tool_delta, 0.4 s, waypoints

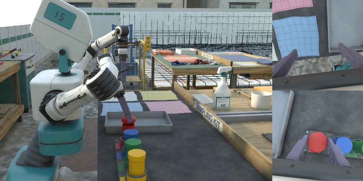R -30 413 1183, 35 93 4, 12 0 -99, 59. L -76 330 1621, 0 100 0, 12 0 -99, 128. Base. Camera 558, 0 24 97, 100 0 0

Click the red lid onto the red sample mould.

R500499506500500500492 L500500500 B500500500
